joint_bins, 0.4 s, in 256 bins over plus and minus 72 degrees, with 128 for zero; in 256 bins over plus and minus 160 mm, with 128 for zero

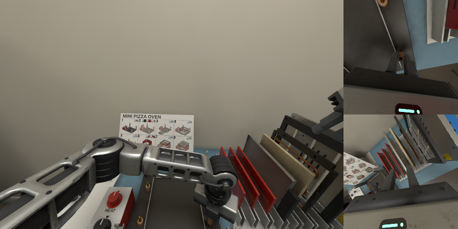R joints 148 82 -114 114 -83 95 -123, 396 -380 1219, 45 0 -89, -38 -91 -19, 30. L joints 80 -5 -97 87 -99 82 -116, 345 -113 919, 0 -1 -100, -48 -88 1, 18. Torso joints 465. Base. Head 2 23. Camera 132 4 1373, 92 4 -40, 4 -100 0

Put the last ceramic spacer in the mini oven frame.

128 128 128 128 128 128 128 69 126 128 126 127 127 126 128 0 128 128 128 128 128 128
